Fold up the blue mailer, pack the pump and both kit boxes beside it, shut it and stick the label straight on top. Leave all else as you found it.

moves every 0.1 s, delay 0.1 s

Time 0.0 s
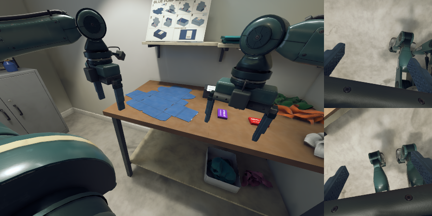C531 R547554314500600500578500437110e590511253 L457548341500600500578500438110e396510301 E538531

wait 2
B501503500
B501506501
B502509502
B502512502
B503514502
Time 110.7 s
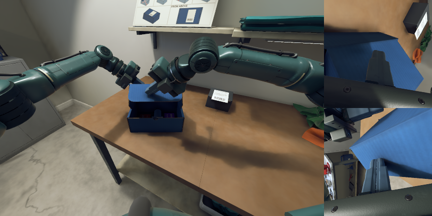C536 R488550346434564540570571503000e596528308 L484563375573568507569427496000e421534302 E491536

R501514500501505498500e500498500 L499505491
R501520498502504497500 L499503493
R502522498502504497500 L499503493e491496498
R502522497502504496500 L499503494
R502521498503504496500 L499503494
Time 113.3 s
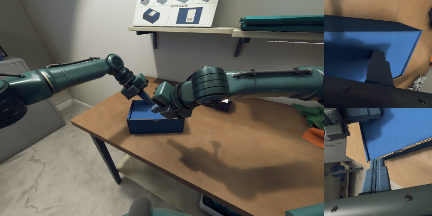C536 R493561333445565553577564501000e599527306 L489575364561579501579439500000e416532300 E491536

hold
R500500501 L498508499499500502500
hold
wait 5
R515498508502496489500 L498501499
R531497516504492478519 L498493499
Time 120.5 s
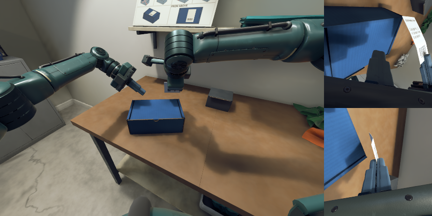C536 R510549361504568573502427568000e582507307 L481562365576563486564423503000e418535301 E491536

R475504492498495500500
hold
R500500500
hold
hold
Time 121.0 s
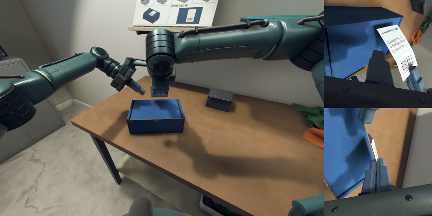C536 R499551357498570571497429570000e574507310 L481562365576563486564423503000e418535301 E491536

hold
R501500500
hold
hold
hold
R501508498
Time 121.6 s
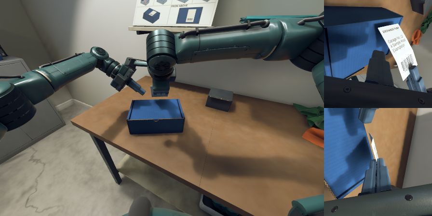C536 R499551357498570571497429570000e575507310 L481562365576563486564423503000e418535301 E491536

R502517495
R502521490
R501520486 L502501500
R501521485 L512504500
R501522487 L523507500
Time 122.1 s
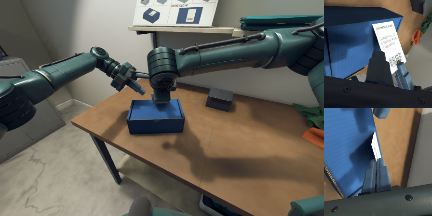C536 R499559353498570571497429570000e575510311 L482562365576563486564423503000e418535301 E491536

R500522490 L528508501
R500520492e497504503 L529508501
R500517495 L529509500
R500511497 L526510500
R500505499 L516514500
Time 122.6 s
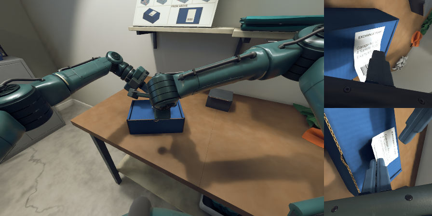C536 R500569348498570571497429570000e574513313 L494566365576563486564423503000e426537303 E491536

L505518500
L500519500
L499515500
L500508500
hold
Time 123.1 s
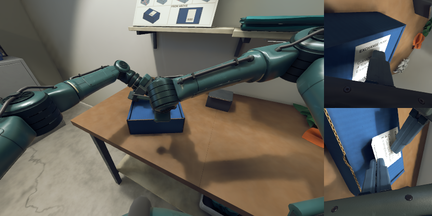C536 R500571348498570571497429570000e574514313 L500574365576563486564423503000e428542304 E491536

hold
R500500499499500500514 L500507500
hold
hold
hold
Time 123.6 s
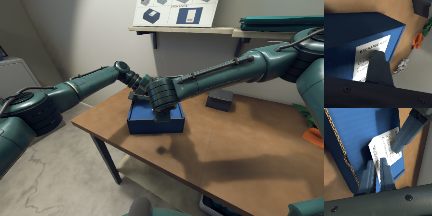C536 R500572348498571571497429571013e574514313 L500574365577562486563423502000e428542304 E491536

R500497498
R500494495
R501488489
R501480481
R509477478 L500503500
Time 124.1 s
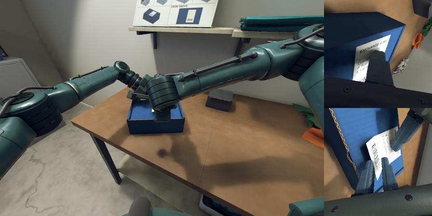C536 R500568345498571571497429571014e574512313 L500574365577562486563423502000e428542304 E491536

R523480481 L500496499
R533483485 L500490492
R535483485 L501487480e476490495
R528482485500500500540 L501494476e473491492
R517483488500500500540e520494485 L500505481
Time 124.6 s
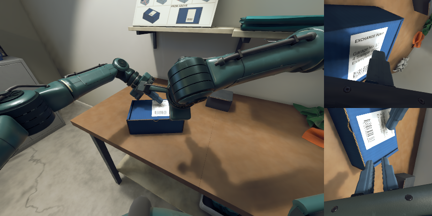C536 R512558334497571571497429571014e587508305 L500572361576563486564423503000e422540303 E491536

R511484490500500500540e511491488 L500513489
R508482490500500500540 L500513496
R508484489500500500540 L500509499
R507484489500500500540 L500496501
R506488492500501500540 L500490493
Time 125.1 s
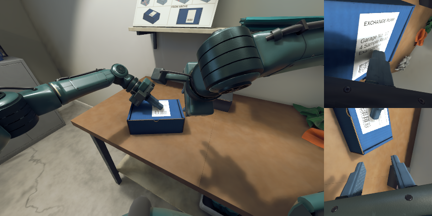C536 R519549328497571571497429570045e595504298 L500575355576563486564423503000e416540301 E491536

R503494497500500500540 L501487480
R500499499500500500540 L501493476
R500500500500500500533 L501503481
L500512489
L500516496
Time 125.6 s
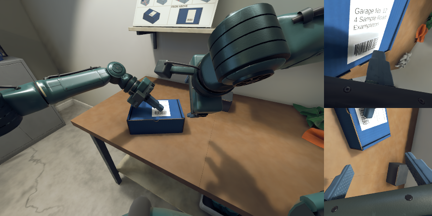C536 R521545325497570571497429570095e597503296 L501572347576564486564424503000e410538298 E491536

L500508500
L500495500
L500492500
L500493500
hold
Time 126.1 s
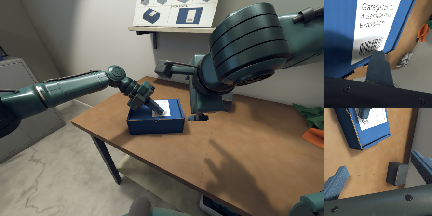C536 R521545325497570571497429570110e597503296 L501573346576564486564424503000e409539298 E491536

hold
hold
L493480499
L485461497
L474457493e483480489
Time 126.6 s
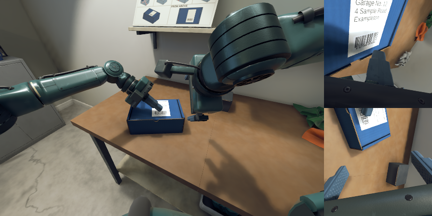C536 R521545325497570571497429570110e597503296 L499567346576563486564423503000e408537297 E491536

L466465490500501500540e477483484
L469475486500501500540e477488483
L477484482500500500540e479492484
L482487480499500500540
L482487480499500500540
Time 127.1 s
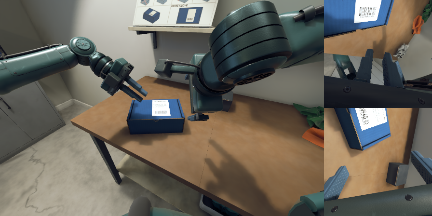C536 R521545325497570571497429570110e597503296 L485552339576563486564423502018e397529289 E491536

L482488480500500500540
L484488482500500500540
L490492489500501500540
L497498496500501500540
L500501500499500500540
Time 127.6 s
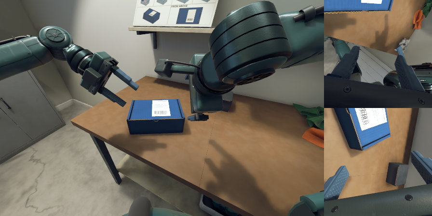C536 R521544325497570571497429570110e597503296 L476546330576563486564423502068e388528282 E491536

L500500501499500500538
L500500500500500500500
hold
hold
hold
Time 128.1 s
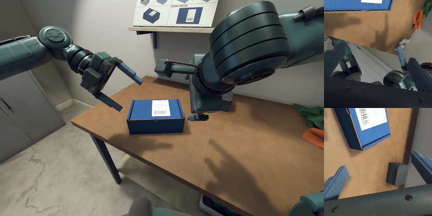C536 R521544325497570571497429570110e597503296 L476546330576563486564423503110e388528281 E491536

hold
hold
hold
hold
hold
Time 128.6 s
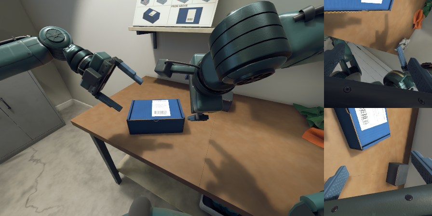C536 R521544325497570571497429570110e597503296 L476546330576563486564423503110e388528281 E491536

hold
hold
hold
hold
hold
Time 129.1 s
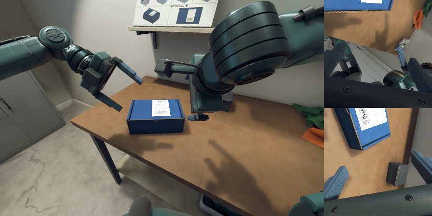C536 R521544325497570571497429570110e597503296 L476546330576563486564423503110e388528281 E491536

done
